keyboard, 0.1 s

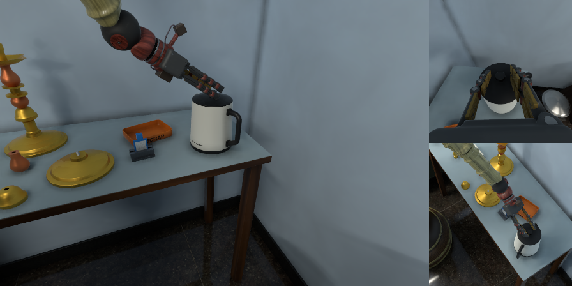R -6 197 660, 71 56 42, 51 0 -86, 50. Camera 396, 2 51 86, 100 -4 0

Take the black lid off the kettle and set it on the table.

> x38
